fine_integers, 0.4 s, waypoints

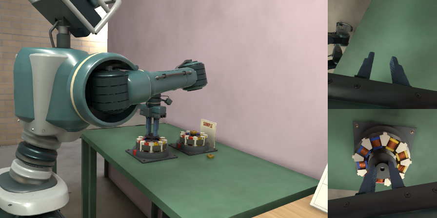R 441 76 919, 1 0 -100, 15 -99 0, 26. L 418 367 951, 0 -1 -100, 97 22 0, 35. Base. Camera -286 -784 1206, 67 73 -16, 74 -67 5
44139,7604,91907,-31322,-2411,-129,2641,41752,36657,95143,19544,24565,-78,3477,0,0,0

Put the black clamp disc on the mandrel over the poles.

44139,7604,90507,-31319,-2423,-210,0,41767,36719,95078,19546,24563,-77,3477,37,20,0
